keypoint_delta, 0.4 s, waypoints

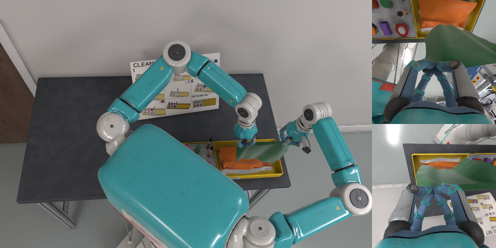R 473 1062 530, -14 99 -2, -76 -10 64, 2, tips 0 -8 119, 8 0 119, 0 7 119, -7 0 118. L 304 1061 514, 14 98 -17, 64 4 77, 2, tips 0 9 120, 9 0 121, 0 -6 119, -6 0 119. Base. Camera 2167, 7 87 48, 100 -8 0

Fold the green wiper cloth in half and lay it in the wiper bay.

R501516492497499503504500497t500513491i479500485m500481486r520500486 L500518494500498490506497497t500485490i474500481m500522484r521500484 B500500500
